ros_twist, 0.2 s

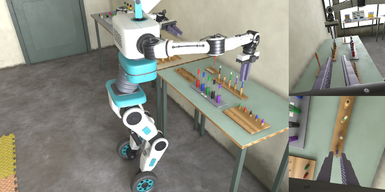R 594 -318 122, -1 0 -100, 99 16 -1, 20. L 448 250 242, 20 -95 -24, -98 -21 0, 26. Base. Camera -386 -1405 890, 26 80 -54, 94 -34 -4

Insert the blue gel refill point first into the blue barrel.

right_twist: {linear: {x: 0.001, y: 0.001, z: -0.006}, angular: {x: 0.00, y: 0.00, z: 0.00}}
right_gripper: {position: 0.020}
left_twist: {linear: {x: 0.000, y: 0.000, z: 0.000}, angular: {x: 0.00, y: 0.00, z: 0.00}}
left_gripper: {position: 0.026}
cmd_vel: {linear: {x: 0.000, y: 0.000}, angular: {z: 0.00}}
